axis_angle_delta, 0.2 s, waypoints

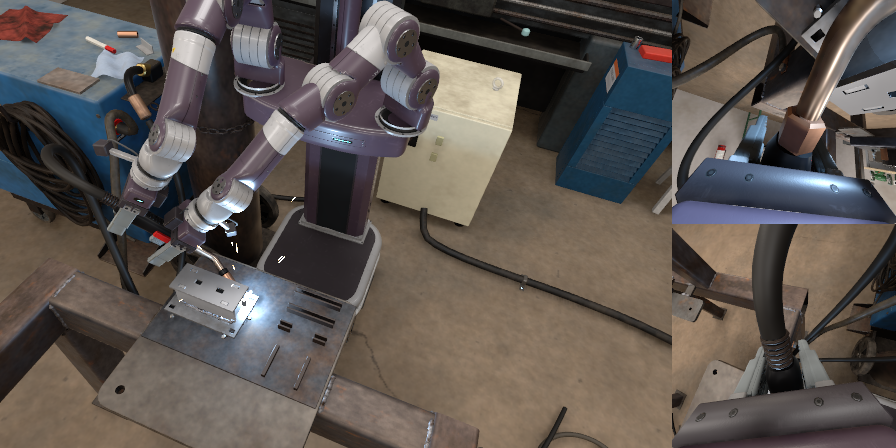R 549 -260 859, 32 -50 -80, -89 -44 -8, 41. L 535 -206 772, 39 -65 -66, 86 51 0, 47. Base. Camera 982 287 1528, -65 -16 -74, -33 94 8

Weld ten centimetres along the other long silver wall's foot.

right position: -0.2 0.4 0.1; rotation: -0.74 0.68 -0.02 1.3; gripper: 3.1
left position: 0.3 -0.7 0.4; rotation: -0.32 -0.32 -0.89 1.2; gripper: 3.7
base: 0.0 0.0 0.0
